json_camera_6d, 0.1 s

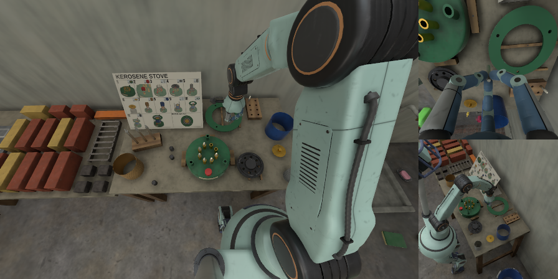R 105 -105 727, 0 46 89, 55 -75 38, 4, tips 0 -9 146, 10 5 146, -9 5 146. Base. Head 0 62. Camera 747, 0 -46 -89
{"arm": {"position": [0.105, -0.105, 0.727], "rotation": [-0.838, -0.486, 0.250, 0.546, -0.745, 0.382], "gripper": 0.004, "thumb": [0.000, -0.009, 0.146], "index": [0.010, 0.005, 0.146], "middle": [-0.009, 0.005, 0.146]}, "base": [0.000, 0.000, 0.000], "head": [0.001, 1.088]}

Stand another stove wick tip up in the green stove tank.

{"arm": {"position": [0.070, -0.070, 0.701], "rotation": [-0.838, -0.485, 0.251, 0.546, -0.742, 0.389], "gripper": 0.000, "thumb": [0.000, 0.001, 0.141], "index": [-0.003, -0.002, 0.139], "middle": [0.004, -0.002, 0.138]}, "base": [0.000, 0.000, 0.000], "head": [-0.001, 1.085]}
